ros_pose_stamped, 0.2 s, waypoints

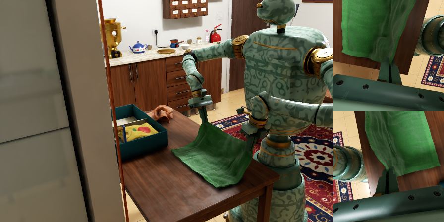R 372 -148 909, 4 46 -89, 100 0 4, 3. L 371 171 909, 4 -20 -98, -100 1 -4, 3. Base. Camera 1138 946 1520, -42 -82 -38, -88 47 -5
right_pose: {position: {x: 0.3719, y: -0.1479, z: 0.9089}, orientation: {x: -0.685, y: -0.688, z: -0.182, w: 0.154}}
right_gripper: {position: 0.0032}
left_pose: {position: {x: 0.3709, y: 0.1714, z: 0.9089}, orientation: {x: 0.698, y: -0.708, z: 0.086, w: 0.059}}
left_gripper: {position: 0.0029}
base: {forward: 0.0000, left: 0.0000, turn_left: 0.000}

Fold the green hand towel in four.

right_pose: {position: {x: 0.3894, y: -0.1460, z: 0.9085}, orientation: {x: -0.689, y: -0.691, z: -0.163, w: 0.145}}
right_gripper: {position: 0.0000}
left_pose: {position: {x: 0.3870, y: 0.1740, z: 0.9084}, orientation: {x: 0.700, y: -0.708, z: 0.074, w: 0.062}}
left_gripper: {position: 0.0025}
base: {forward: 0.0000, left: -0.0001, turn_left: 0.000}
